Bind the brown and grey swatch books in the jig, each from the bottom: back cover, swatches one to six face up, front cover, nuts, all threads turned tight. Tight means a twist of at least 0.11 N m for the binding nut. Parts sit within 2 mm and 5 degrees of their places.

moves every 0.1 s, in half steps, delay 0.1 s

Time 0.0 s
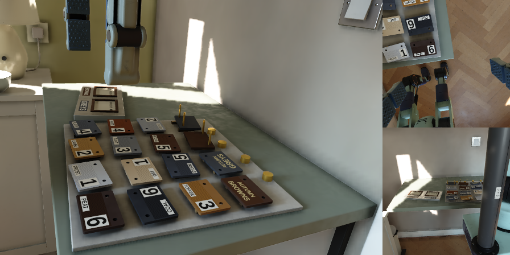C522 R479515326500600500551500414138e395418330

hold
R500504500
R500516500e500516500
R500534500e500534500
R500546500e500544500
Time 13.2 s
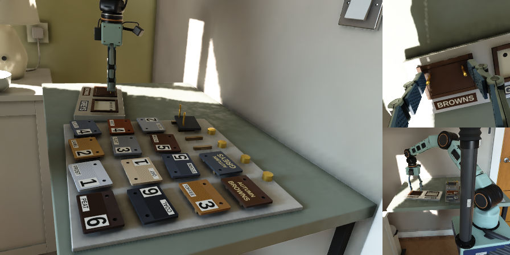C522 R443564499500600501523500403076e421470416

R500454494500500500488
R510460468500502500500
R522470437500506500500
R534482413500514500500
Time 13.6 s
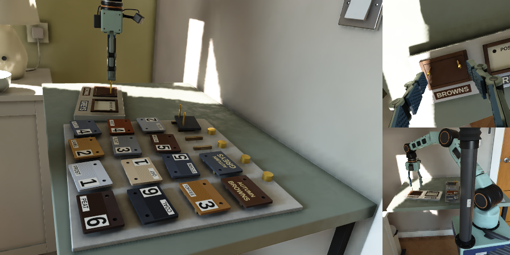C522 R444555494500600501522501403064e420463409

R536492404500522500500
R535498399498530501500
R537500395498536501500
R535500399498538501500
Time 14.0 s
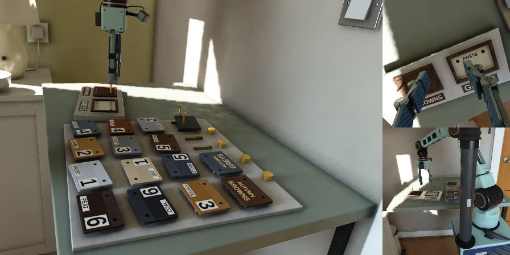C522 R451553476501600501507501400064e418455397

R537500398497538500500
R537500401497538500500
R537502401498540501500
R537500398498540501500
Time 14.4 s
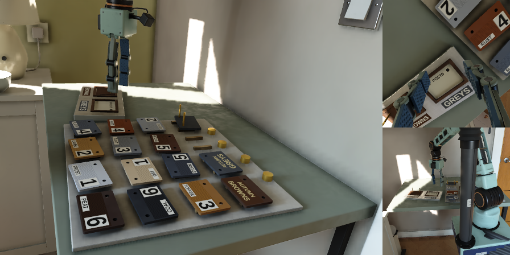C522 R460553451500600501474501403064e413446381

R535500399497540500500
R537500398497540500500
R537500401500538500500
R537500401500538500500
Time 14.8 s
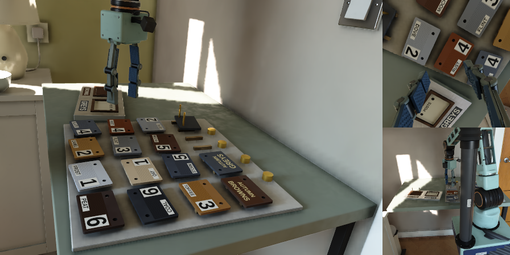C522 R468553428500600501447501416064e409443372

R535500399498540501500
R537500401497540500500
R537502401497538500500
R537506401498538501500
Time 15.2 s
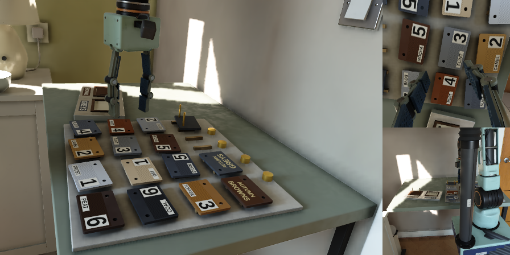C522 R475553409500600501426501433064e407442367

R536512404500534500500
R535522405499528498500
R531534413497522500500
R523540444497514500500
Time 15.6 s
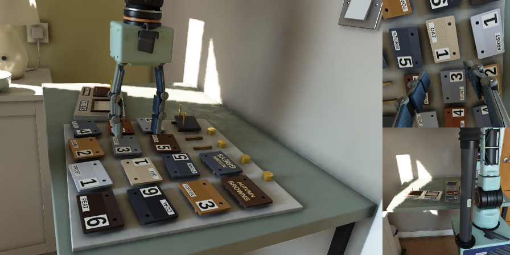C522 R482555386500600501411500454064e408441363

R512540471
R504526489
R500508497500500500500
hold
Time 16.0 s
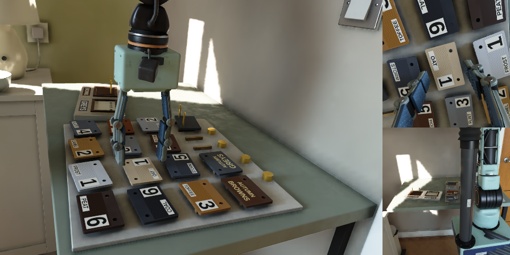C522 R485563378500600500409500459064e414443364

hold
hold
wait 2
R500500503
hold
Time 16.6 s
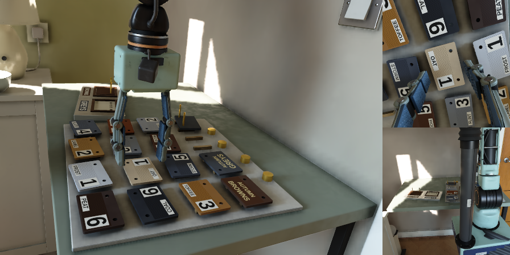C522 R485563378500600500409500459064e414443364

hold
hold
R502512499
R503524497499500498500
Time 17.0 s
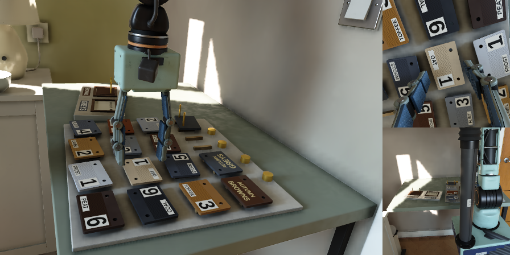C522 R485563378500600500409500459064e414443364

R502528499
R499522498500500500486
hold
hold
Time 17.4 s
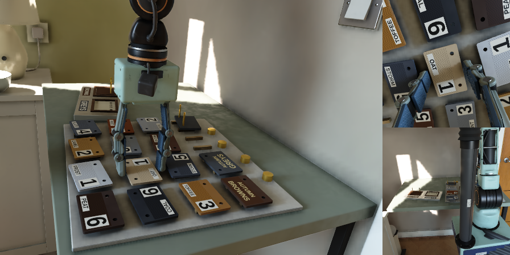C522 R486569378500600500409500460057e416444365

R500500500
R500498500
R500480503500500500493
R496460508500496500504
